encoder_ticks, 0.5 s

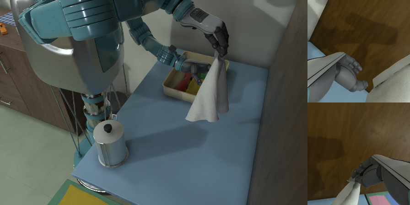R joints 122 33 -108 116 50 -93 130, 552 -161 1222, 51 7 -86, 68 -64 35, 0, tips 12 47 122, 26 47 123, 3 55 126. L joints 24 10 -49 97 -35 -35 138, 540 -51 1009, 50 -84 -19, -86 -51 -2, 36, tips 15 -21 124, 21 -72 126, 4 -72 126. Torso joints 376. Base. Camera 519 -775 1582, -19 69 -70, 97 26 0
3439,2423,822,3371,2618,990,3527,0,12,47,122,26,47,123,3,55,126,2323,2160,1490,3146,1648,1647,3619,36,15,-21,124,21,-72,126,4,-72,126,376,0,0,2048

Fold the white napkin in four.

3428,2365,832,3328,2643,931,3566,0,19,66,112,20,37,118,4,44,120,2283,2080,1532,3111,1523,1612,3659,42,15,-18,124,21,-76,126,4,-76,126,376,0,0,2048
